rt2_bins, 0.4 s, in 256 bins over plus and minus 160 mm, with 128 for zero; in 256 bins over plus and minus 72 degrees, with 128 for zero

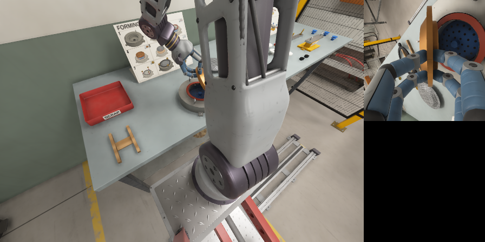R 669 -195 169, -40 -59 -71, 41 58 -71, 2, tips 19 0 143, 18 17 144, -18 18 145, -18 0 142. Base. Camera 283 151 490, 48 -31 -82, -54 -84 0

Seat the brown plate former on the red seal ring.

0 139 143 110 111 139 127 255 128 128 128 128 128 128 128 128 128 128 128 128 128 128 128
